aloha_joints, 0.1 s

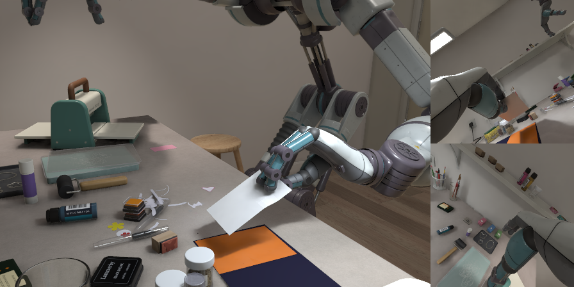R joints 128 23 -84 89 -117 84 -114, 851 44 1110, 0 0 -100, 100 0 0, 119, tips 21 -14 152, 30 130 154, 6 130 155. L joints 18 44 16 93 -18 23 65, 714 573 850, 88 -18 -44, -43 11 -90, 0, tips 22 -51 153, 30 -67 154, 6 -66 154. Torso joints 395. Camera 1155 1010 1107, -57 -77 -29, -80 60 0
[0.311, 0.773, 0.276, 1.631, -0.317, 0.403, 1.132, 0.00, 0.022, -0.051, 0.153, 0.030, -0.067, 0.154, 0.006, -0.066, 0.154, 2.227, 0.398, -1.462, 1.550, -2.047, 1.464, -1.990, 1.00, 0.021, -0.014, 0.152, 0.030, 0.130, 0.154, 0.006, 0.130, 0.155, 0.395]

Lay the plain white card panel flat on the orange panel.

[0.371, 0.789, 0.222, 1.554, -0.321, 0.410, 1.128, 0.00, 0.023, -0.058, 0.150, 0.029, -0.063, 0.152, 0.006, -0.063, 0.152, 2.227, 0.398, -1.462, 1.550, -2.046, 1.464, -1.991, 1.00, 0.021, -0.014, 0.152, 0.030, 0.130, 0.154, 0.006, 0.130, 0.155, 0.395]
